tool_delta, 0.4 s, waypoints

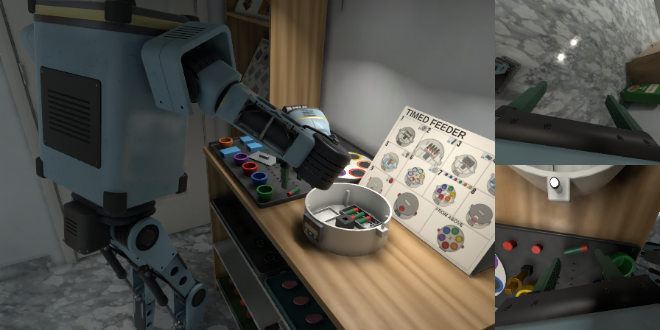R 133 601 1012, 0 100 -2, -70 -2 -71, 64. L -607 996 1130, -50 76 -41, -86 -41 29, 110. Base. Camera 1454, -1 47 88, 100 1 0

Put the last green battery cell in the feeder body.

R504498526500501500500 L500500500
